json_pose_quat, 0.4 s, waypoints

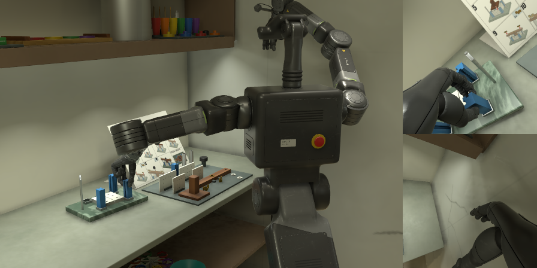R 564 -114 1408, 0 0 -100, 100 0 0, 96, tips 15 -12 123, 21 106 124, 4 106 125, -13 107 122, -28 104 102. L 298 546 911, 1 0 -100, -79 -61 -1, 19, tips 15 -30 124, 23 -63 125, 6 -64 125, -10 -43 56, -22 -42 51. Base. Camera -1399 559 1515, 96 -18 -24, -18 -98 -1
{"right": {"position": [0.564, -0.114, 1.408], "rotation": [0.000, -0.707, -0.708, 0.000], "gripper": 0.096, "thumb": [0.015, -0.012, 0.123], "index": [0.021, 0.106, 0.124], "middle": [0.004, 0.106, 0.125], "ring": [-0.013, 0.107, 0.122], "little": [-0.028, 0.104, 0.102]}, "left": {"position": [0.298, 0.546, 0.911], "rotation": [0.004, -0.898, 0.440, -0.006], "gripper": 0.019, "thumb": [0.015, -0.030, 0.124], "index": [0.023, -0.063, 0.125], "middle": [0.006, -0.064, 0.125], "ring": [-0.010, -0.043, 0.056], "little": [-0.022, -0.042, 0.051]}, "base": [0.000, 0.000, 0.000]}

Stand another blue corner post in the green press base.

{"left": {"position": [0.301, 0.546, 0.913], "rotation": [0.004, -0.898, 0.439, -0.006], "gripper": 0.004, "thumb": [0.018, -0.051, 0.118], "index": [0.022, -0.052, 0.121], "middle": [0.006, -0.055, 0.122], "ring": [-0.011, -0.043, 0.056]}}
